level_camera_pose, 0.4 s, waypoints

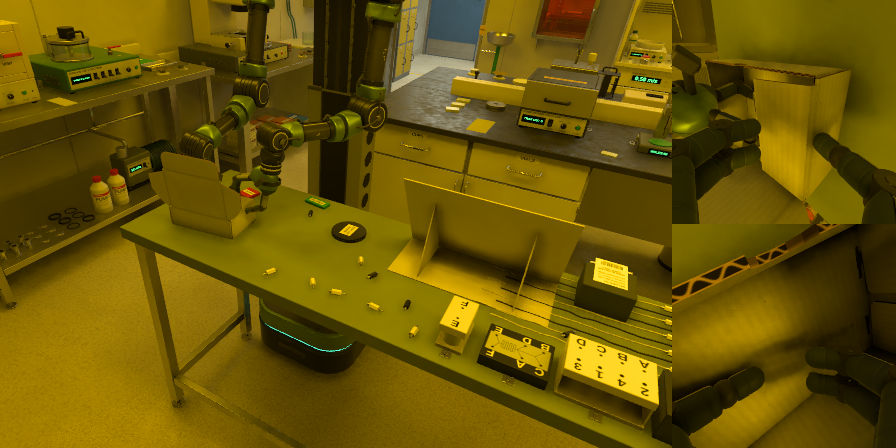R -365 748 1227, 32 90 -29, 68 -43 -59, 31, tips 0 -24 127, 12 25 131, -12 24 131. L -261 670 1211, -67 72 15, 65 67 -35, 44, tips 0 34 144, 12 -27 138, -12 -26 136. Base. Camera 1608, 2 52 85, 100 -4 0
R409687557532590471568457441031t500500500i500500500m500500500 L435667553433572515565567465044t500500500i500500500m500500500 B500500500

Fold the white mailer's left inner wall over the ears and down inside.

R409691558534589470567455441056t500475508 L435668552433572516565568465060t500510500i500493494m500495495
